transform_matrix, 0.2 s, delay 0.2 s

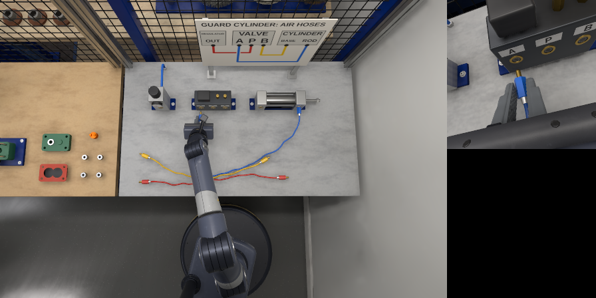R 649 276 62, 66 17 -73, 25 -97 0, 16. Base. Camera 412 117 1125, 13 3 -99, 24 -97 0
matrix: 0.706 0.246 0.665 0.649 0.176 -0.969 0.172 0.276 0.687 -0.005 -0.727 0.062; gripper: 0.016
base: 0.000 0.000 0.000

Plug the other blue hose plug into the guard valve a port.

matrix: 0.711 0.246 0.658 0.670 0.174 -0.969 0.174 0.279 0.681 -0.009 -0.732 0.065; gripper: 0.000
